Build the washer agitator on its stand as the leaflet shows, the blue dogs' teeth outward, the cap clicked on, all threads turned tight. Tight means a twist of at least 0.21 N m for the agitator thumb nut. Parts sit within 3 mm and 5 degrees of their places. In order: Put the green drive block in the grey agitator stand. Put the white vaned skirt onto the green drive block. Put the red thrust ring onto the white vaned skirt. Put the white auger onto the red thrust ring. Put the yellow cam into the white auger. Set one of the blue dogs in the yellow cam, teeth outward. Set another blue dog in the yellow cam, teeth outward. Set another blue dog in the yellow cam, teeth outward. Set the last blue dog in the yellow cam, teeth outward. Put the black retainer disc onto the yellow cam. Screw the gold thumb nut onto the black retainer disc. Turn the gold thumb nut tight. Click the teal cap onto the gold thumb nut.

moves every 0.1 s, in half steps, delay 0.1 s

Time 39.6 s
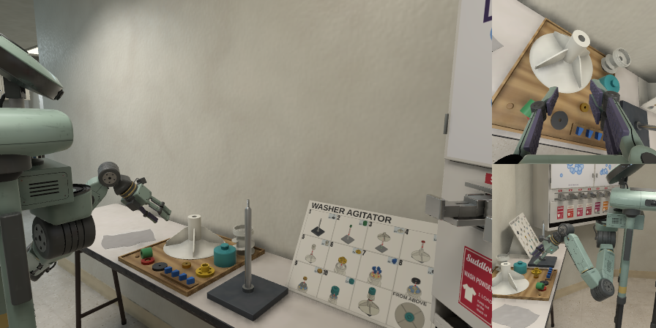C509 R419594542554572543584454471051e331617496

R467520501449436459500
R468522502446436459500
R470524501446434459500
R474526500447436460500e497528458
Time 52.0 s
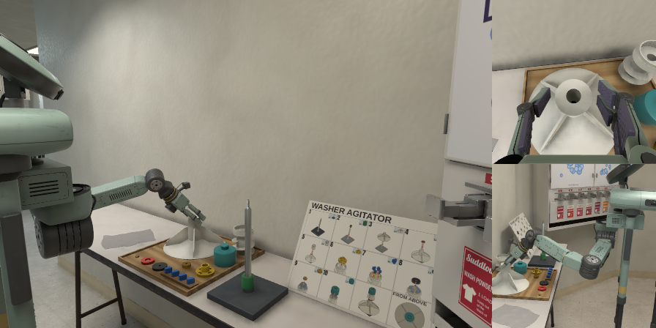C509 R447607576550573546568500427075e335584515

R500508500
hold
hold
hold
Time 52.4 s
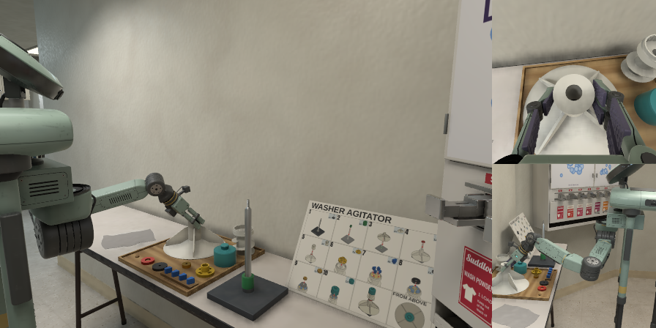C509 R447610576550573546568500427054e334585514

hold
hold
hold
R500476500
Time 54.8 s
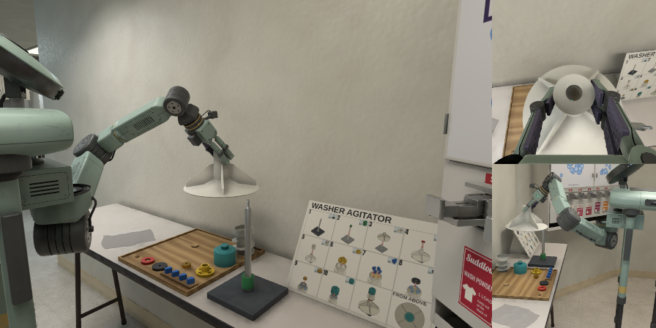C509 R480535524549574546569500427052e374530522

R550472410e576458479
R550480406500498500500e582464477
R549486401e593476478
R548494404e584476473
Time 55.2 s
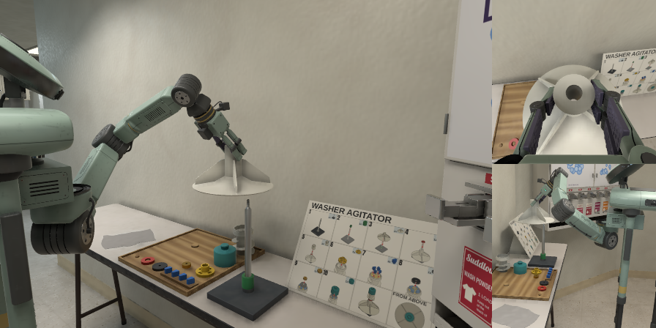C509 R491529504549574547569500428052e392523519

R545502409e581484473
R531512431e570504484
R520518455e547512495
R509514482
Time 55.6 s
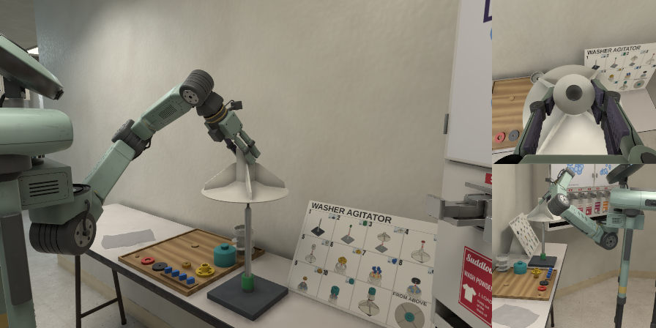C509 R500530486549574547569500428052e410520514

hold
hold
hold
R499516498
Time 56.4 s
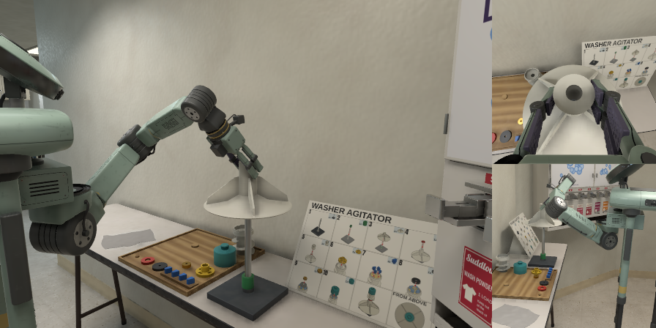C509 R501541484549573547569500428052e411524516

R500594500500500500500
R497604500e503544523
R497608500
R499612498
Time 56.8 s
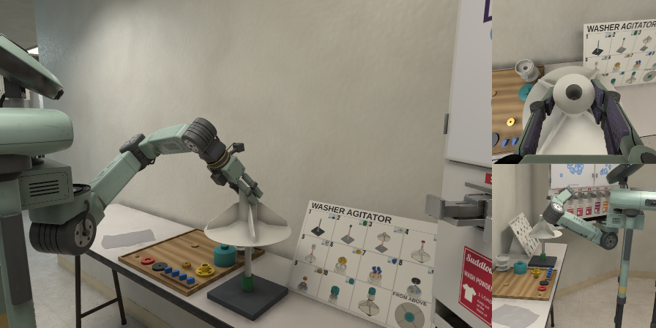C509 R502561484550573547569499428052e411531520

R497612500
R497610500
R497606500
R497600500
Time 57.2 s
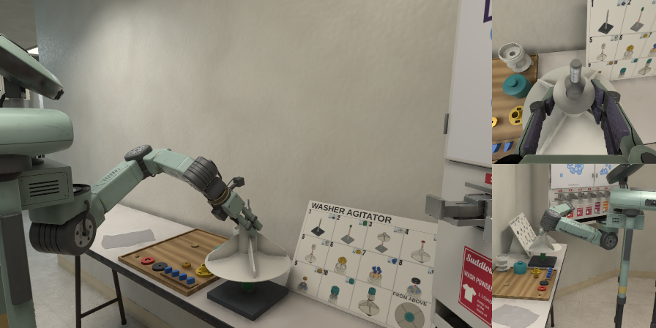C509 R502586484550573547569499428052e413540524

R497588500
R497564500
R499540498
R499518498
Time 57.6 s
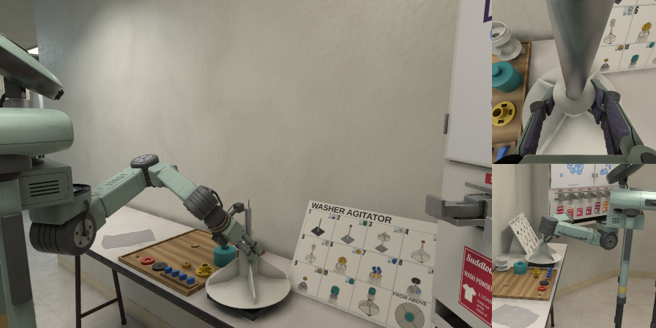C509 R502603484550573547569499428052e415548526

R500506500501500502518
R498500501
hold
hold
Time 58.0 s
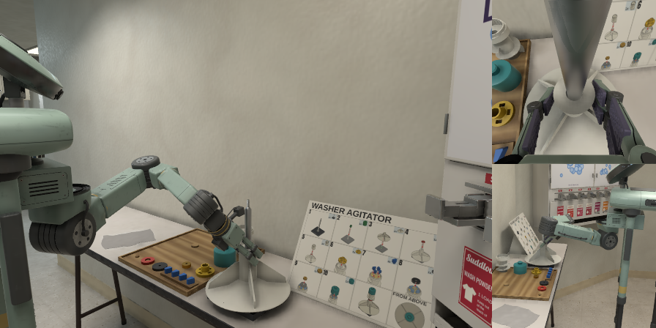C509 R501604484549573547569500428058e416549526

hold
hold
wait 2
R490482490
R478462479
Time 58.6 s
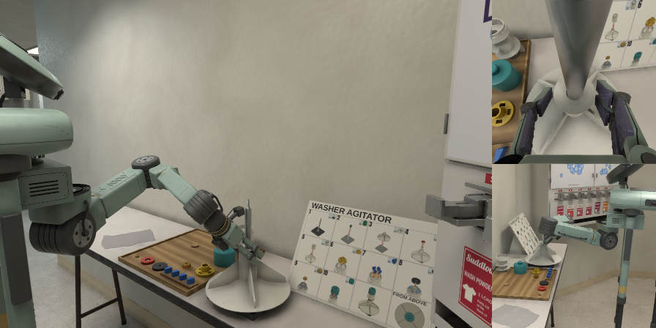C509 R501604484549573547569500428070e416549526

R466440471
R458432470497500503492
R449444482495500507500
R444466501490502510500
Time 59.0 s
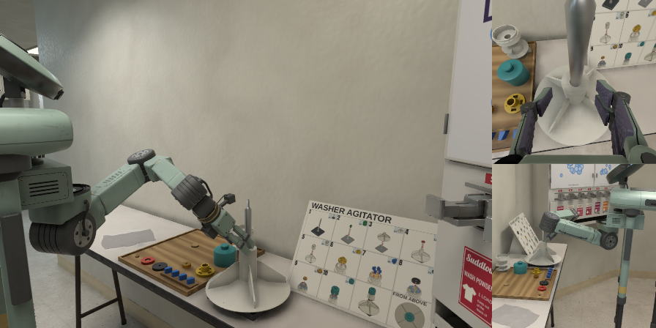C509 R494592478549574546569500427068e414544525

R439498529485502517500
R434520551482502520500
R427534565481504524500e389566531
R423538567479504522500e383568521
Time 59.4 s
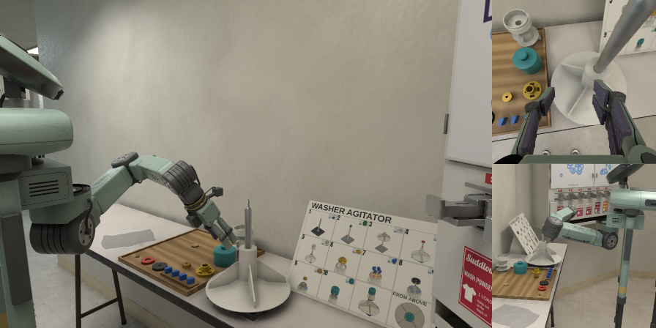C509 R480592485540584537567500426062e400547529

R426538568482504520500e384562509
R423536567484504518500
R421536567487504519500
R422536566490504513500
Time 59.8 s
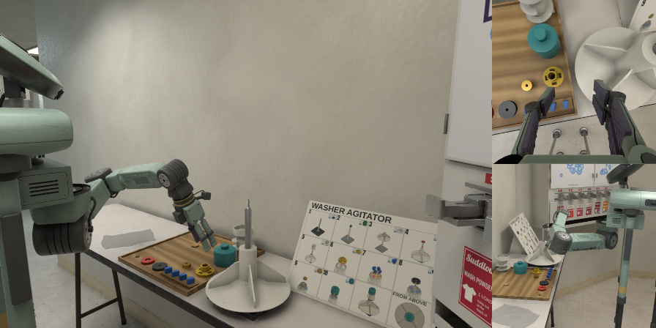C509 R464600499529593524565499424062e374561532

R421534564493504511500
R417532563495504507500
R416532561498504504500
R416534561501504502500e395554441
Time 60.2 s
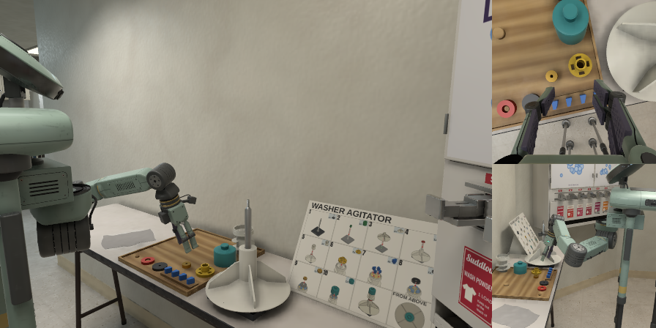C509 R447607512524595518562499422062e351571525

R419534558502506499500e403554432
R419536558503504497500e407556424
R416538561505504496500
R417538557506504495500
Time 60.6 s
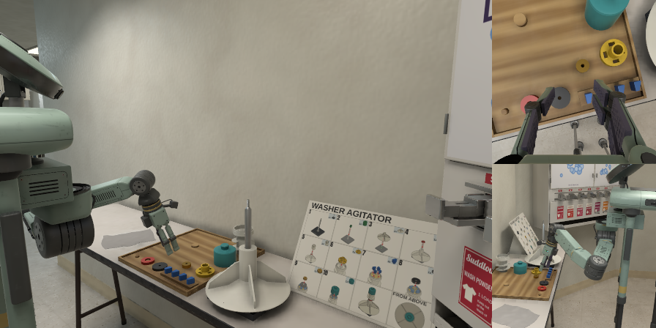C509 R429615525526595518559499419062e330583511

R416538558506504492500
R420536554506504492500
R437530543506504492500
R454522529
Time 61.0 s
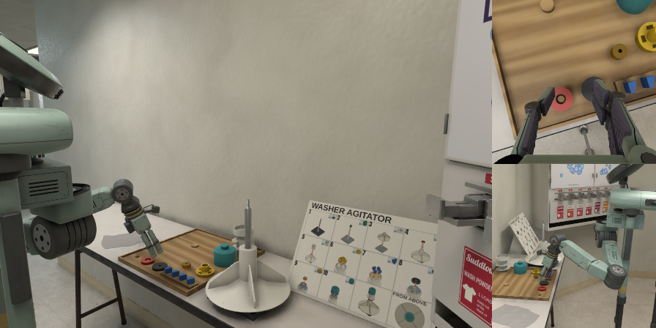C509 R412623536532592521557499418062e315594491

R477510513
R494502505503500500500
hold
hold
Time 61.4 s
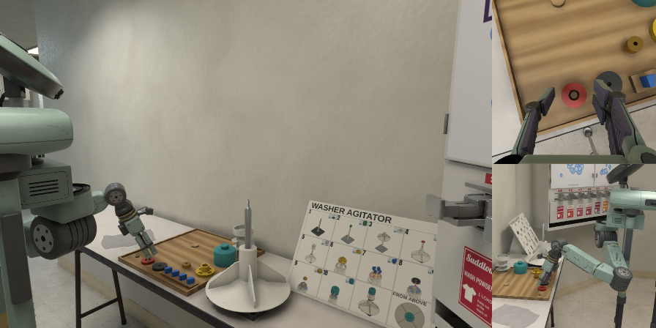C509 R408625539534591523556500417062e312597484

R500512500
R500526500
R500530500
R500526500500500500480
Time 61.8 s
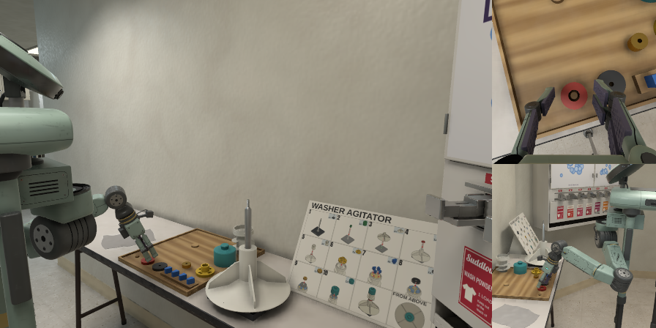C509 R408628539534591523556500417062e312599483

R500516500
R500508500
hold
hold
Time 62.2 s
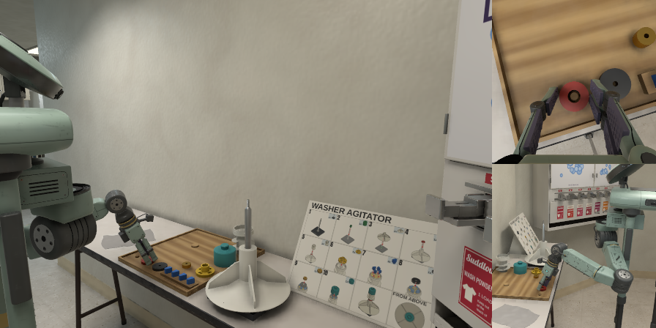C509 R408631539534591523556500417048e312601482

hold
hold
R500500500500500500494
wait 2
R502476499
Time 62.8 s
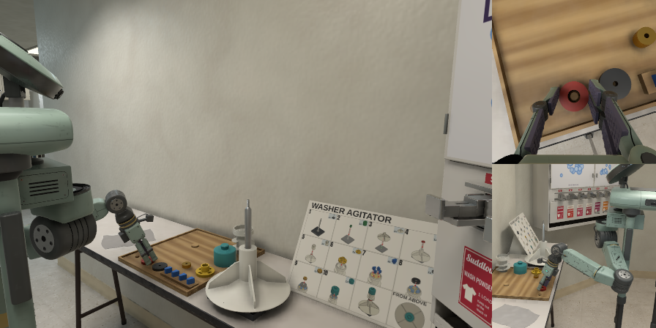C509 R408631539534591523556500417047e312601482

R507454497
R526438487e513470541
R545434476
R563428467
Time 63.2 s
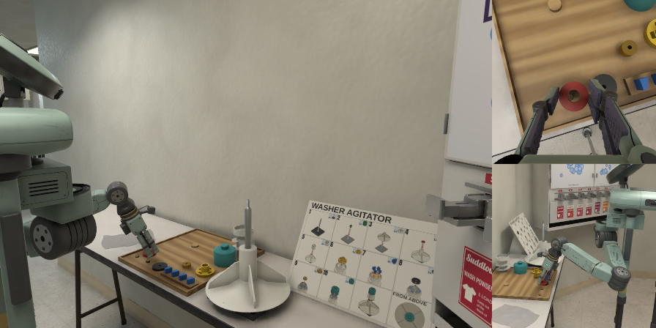C509 R412622537534591523556500417047e313597486

R572422462
R574422461
R574422461
R575422459
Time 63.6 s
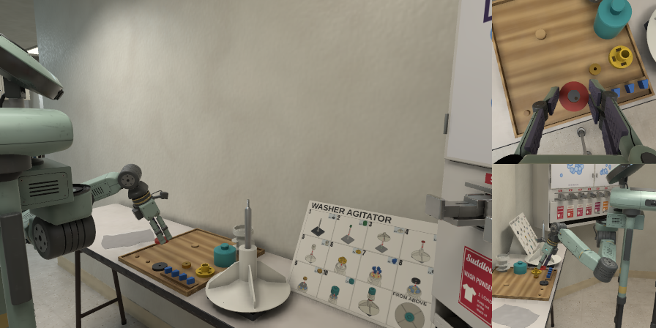C509 R426605529533591523556501417047e321585502

R577422458
R577424458
R574428458
R577426455
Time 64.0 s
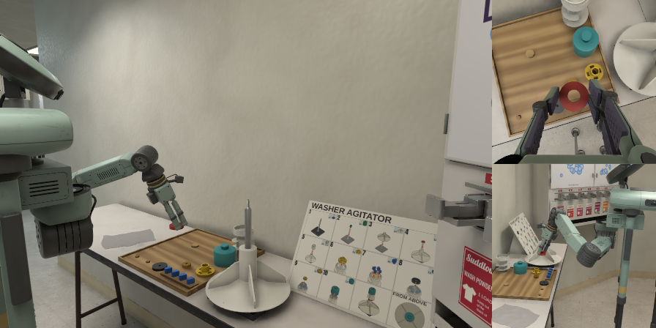C509 R442589521533591523556501417047e336568517

R579426454
R579430454
R577432453
R580434450
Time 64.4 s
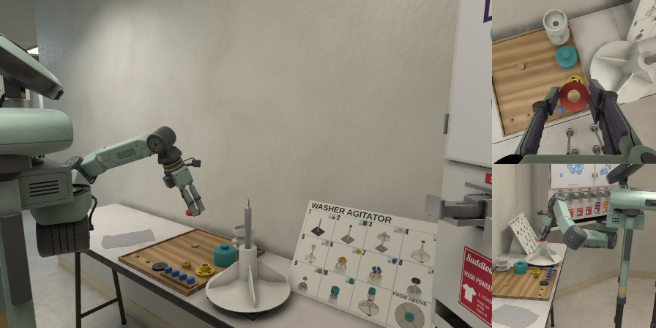C509 R459574511533591523556501417047e355550524

R580438450
R583442450e599440494
R586446448
R590452445e611460487
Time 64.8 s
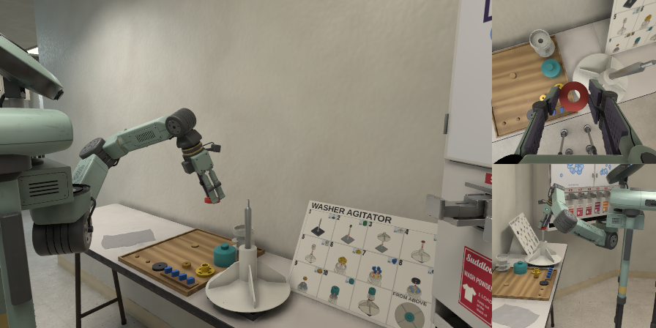C509 R476561500533592523556501417047e376535525

R588456444e618476487
R588464444e614480479
R584476447e609496478
R565492460e585506485
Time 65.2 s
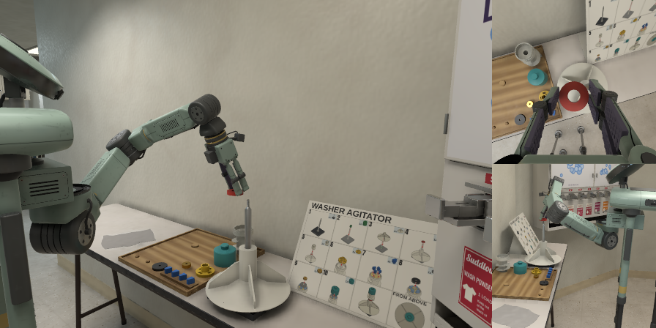C509 R495552489533592523556501417047e400528521

R541508474e549508491
R516510492
hold
R500500500
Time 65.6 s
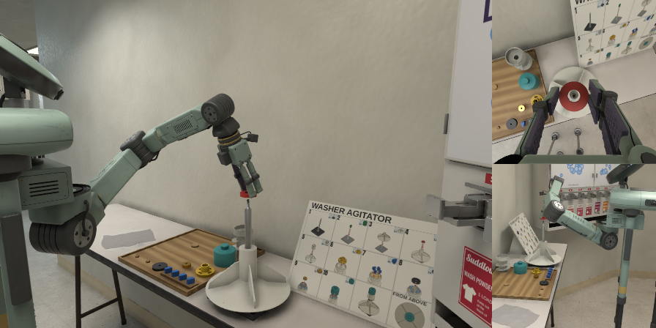C509 R502553484533591523556500417047e413529519

hold
R500502500
R498516501
R498532501
R499548498
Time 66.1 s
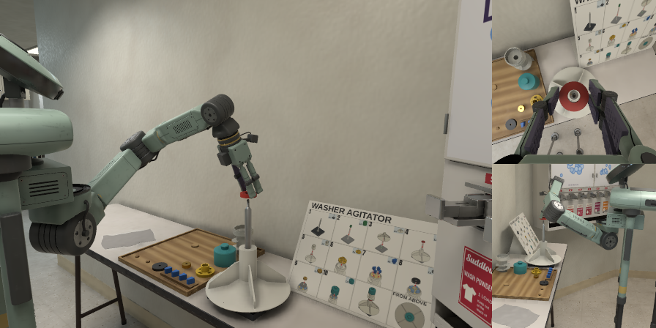C509 R502554484534591523556500417047e412529519

R500558500
R500568500
R498578501
R500588500
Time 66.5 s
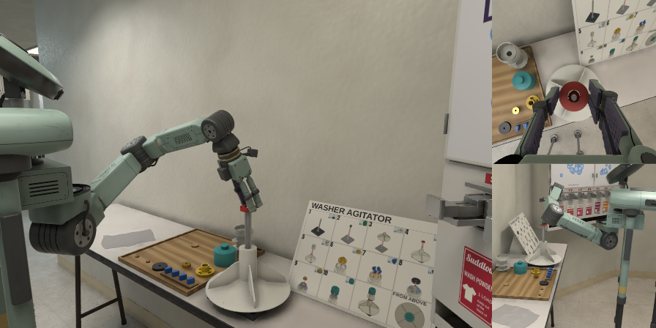C509 R502566484534591523556500417047e411534522

R500592500e501544517
R499588498e503542516
R499576498e500534513
R499552498e501522507
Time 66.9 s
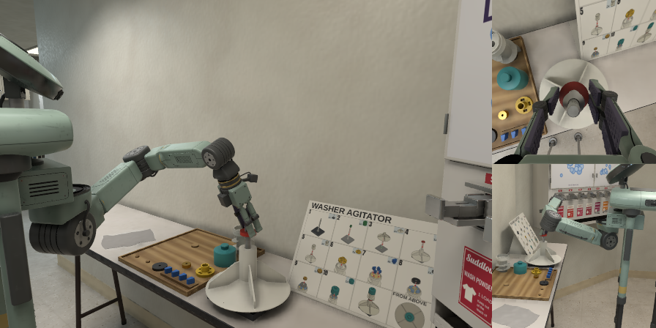C509 R502585484534591523556500417047e411542525

R500534500e501516504
R500516500e500508503
R500508500500500500515e501506502
hold
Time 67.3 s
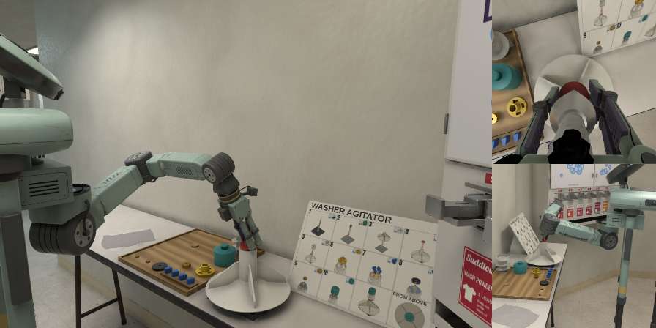C509 R502593484534591523556500417047e412546526

hold
hold
hold
hold
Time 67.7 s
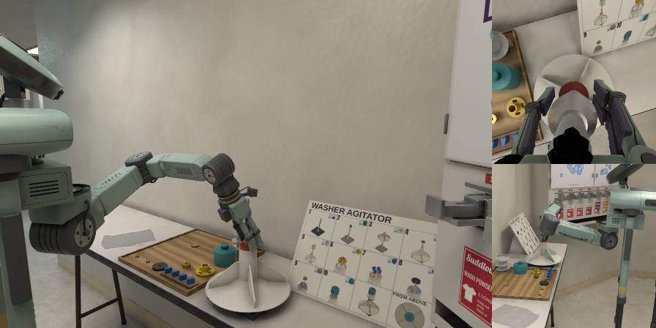C509 R502593484534591523556500417062e412546526

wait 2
R481490495
R457480491500500500537
R437472495502502499500
R427472508502506499500
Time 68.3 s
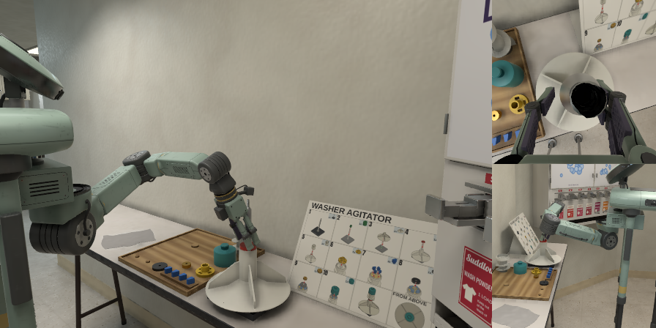C509 R498591483534591523556500417062e409545527

R430482534502512496500
R444494561503516495500
R464506586502518493500
R491514597502518493500
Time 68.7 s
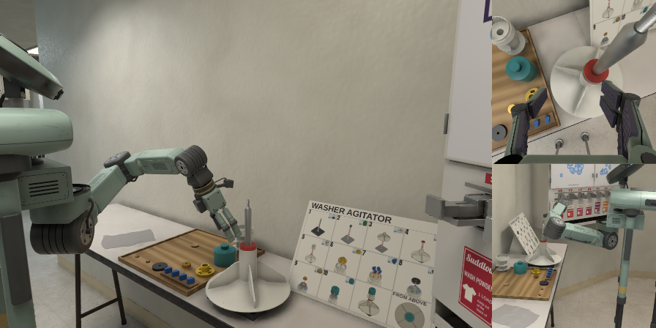C509 R484587489539590522549500413089e390548530

R517522600504518492500
R535526600505516493500
R540528596503514495500
R538526601502512493500
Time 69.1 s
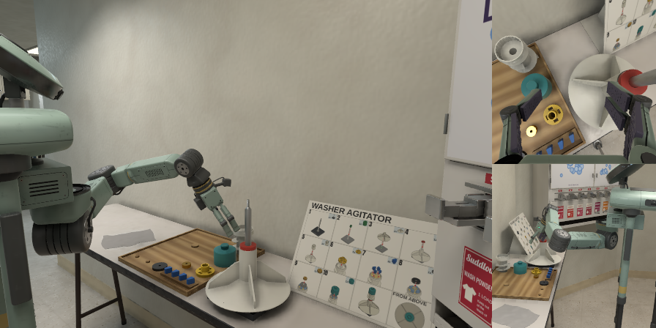C509 R486591510546587518538500407099e377560532

R532524600502512493500
R531524604502512493500
R526524602503512495500
R522522603503510495500
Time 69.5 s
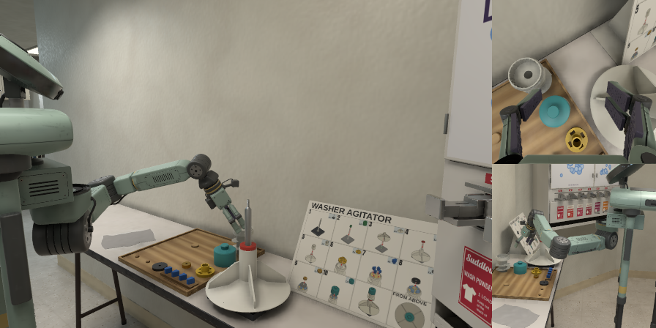C509 R493596531551585515529499404099e375568532

R519522603503510495500
R517520597502508493500
R513516582501506494500
R509510555500504497500
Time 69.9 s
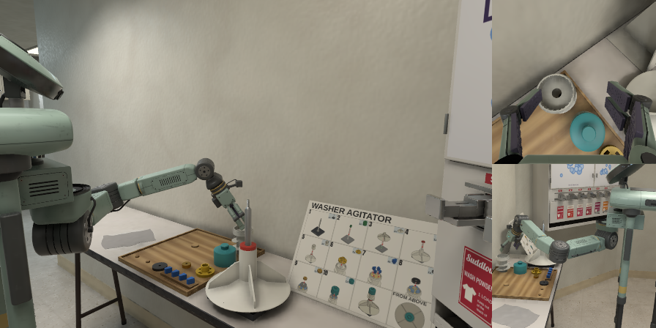C509 R497601553555583512521500402099e377574533

R506504529502502499500
hold
hold
hold
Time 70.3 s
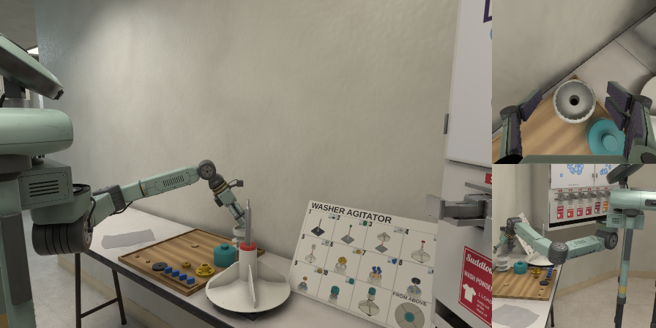C509 R498603560556582511519500402099e379576533

R502522499e499520498
R502546499
R502554499
R500546500500500500472
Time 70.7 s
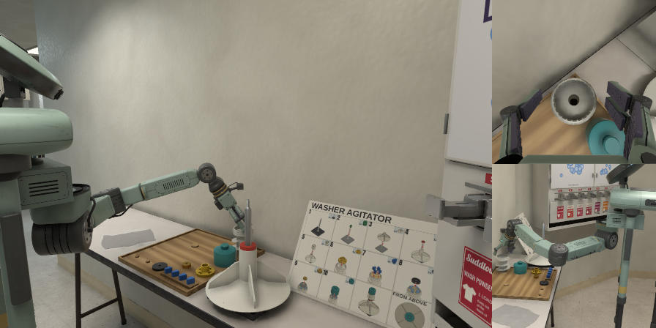C509 R498607560556582511519500402099e378579532

R499526498
R500510500
R500502500
hold
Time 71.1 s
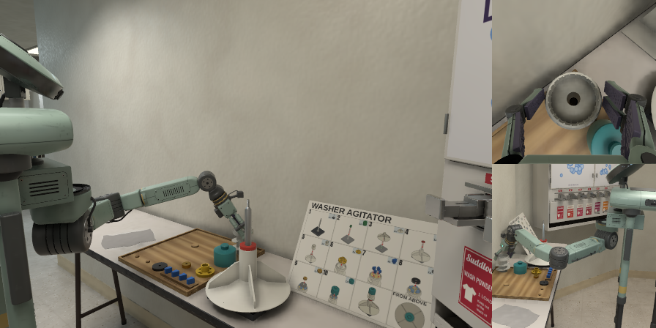C509 R498613560556582511519500402089e378583532

hold
hold
hold
R500476500
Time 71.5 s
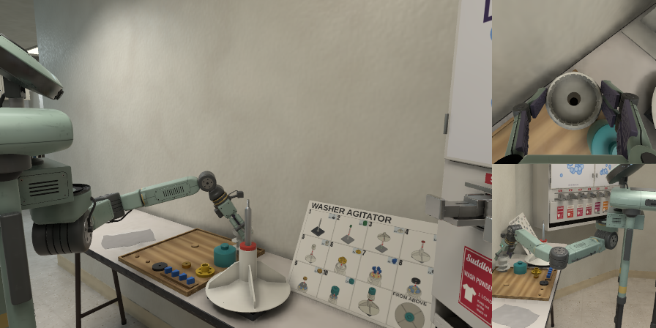C509 R498613560556582511519500402082e378583532

R500448497
R502418483
R501404466
R504400448
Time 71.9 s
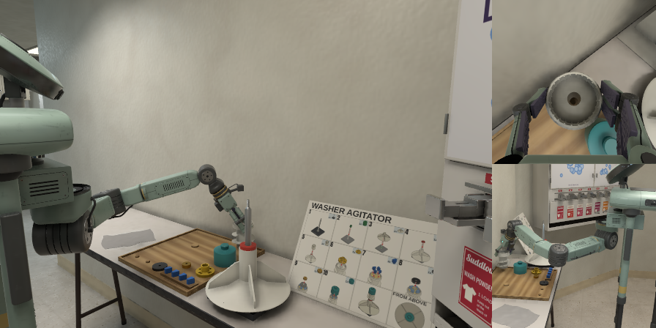C509 R498605559556582511519500402082e379578533

R505406437
R505408427
R505408427
R503410428
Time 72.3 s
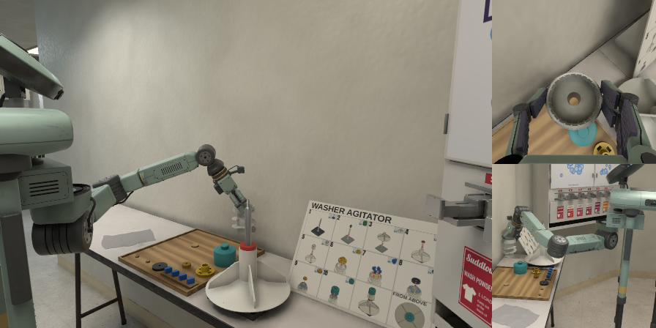C509 R499585546556582511519500402082e380566533

R503410425
R503414428
R503412425
R502412423
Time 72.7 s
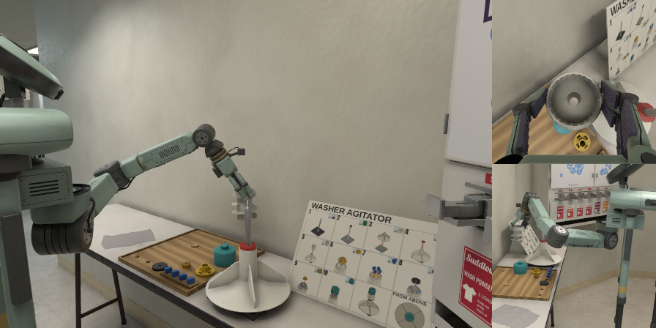C509 R500566531556582511519500402082e383554531

R502414423500498500500e529444484
R502416421
R503420418
R503424412
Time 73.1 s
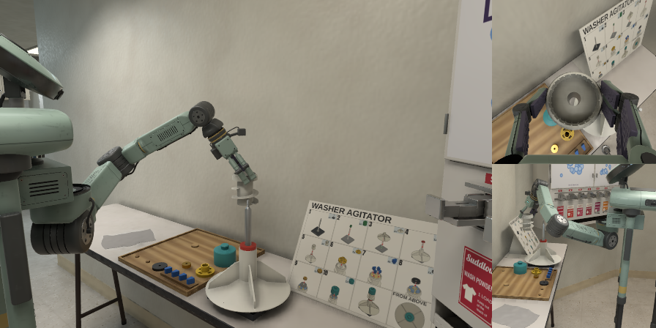C509 R500548515556582512520500402082e389541528

R504432407e552466481
R504452404e554478484
R505474405e543472480
R503494425e527480486
